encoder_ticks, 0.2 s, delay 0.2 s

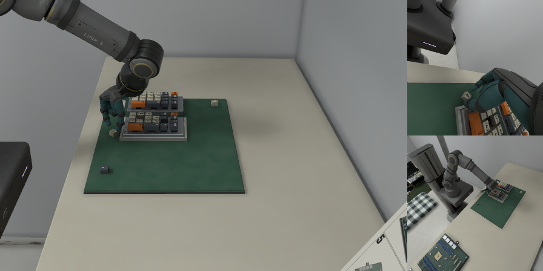R joints -35 26 -23 100 41 82 -138, 376 177 37, 0 0 -100, -70 72 0, 13, tips 13 22 104, 13 58 105, 6 36 62. Torso joints 425. Base. Camera 520 -911 607, 5 87 -48, 100 -4 3
1654,2342,1782,3187,2514,2986,477,13,13,22,104,13,58,105,6,36,62,425,0,0,2048

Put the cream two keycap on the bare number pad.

1653,2345,1785,3190,2518,2978,477,13,13,22,104,13,58,105,5,36,62,425,0,0,2048
